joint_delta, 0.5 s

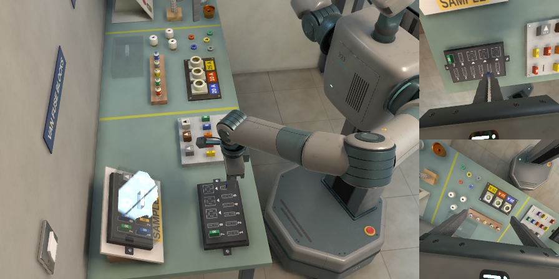R joints -3 116 18 103 119 -97 19, 437 -540 299, 0 0 -100, 0 100 0, 128. L joints 116 21 -119 99 -67 69 47, 594 76 105, -1 0 -100, -35 -94 1, 8. Torso joints 641. Camera 968 679 1174, -29 -57 -77, -89 46 -1

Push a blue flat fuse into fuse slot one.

R500500500499499500499500 L474595473438474524359492
